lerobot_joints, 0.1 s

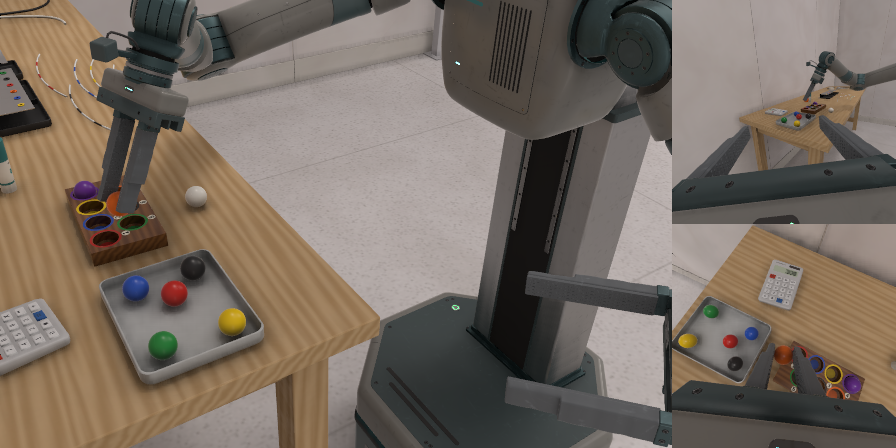R joints 67 24 -53 103 52 -100 -138, 706 -92 108, 44 14 -89, 30 -95 0, 33. L joints -10 41 44 112 120 -75 133, 470 442 171, 62 -78 -7, -78 -62 8, 128. Torso joints 609. Camera 868 733 608, -44 -70 -57, -85 53 1
{"right_j1.pos": 66.5, "right_j2.pos": 24.5, "right_j3.pos": -53.2, "right_j4.pos": 103.2, "right_j5.pos": 52.0, "right_j6.pos": -99.7, "right_j7.pos": -137.6, "right_grip.pos": 26, "left_j1.pos": -10.0, "left_j2.pos": 40.8, "left_j3.pos": 43.8, "left_j4.pos": 112.3, "left_j5.pos": 119.8, "left_j6.pos": -75.1, "left_j7.pos": 132.8, "left_grip.pos": 100, "t1.pos": 609.1}

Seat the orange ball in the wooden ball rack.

{"right_j1.pos": 64.0, "right_j2.pos": 31.7, "right_j3.pos": -49.4, "right_j4.pos": 107.4, "right_j5.pos": 55.0, "right_j6.pos": -100.3, "right_j7.pos": -140.1, "right_grip.pos": 18, "left_j1.pos": -10.0, "left_j2.pos": 40.9, "left_j3.pos": 43.8, "left_j4.pos": 112.3, "left_j5.pos": 119.8, "left_j6.pos": -75.1, "left_j7.pos": 132.9, "left_grip.pos": 100, "t1.pos": 608.3}
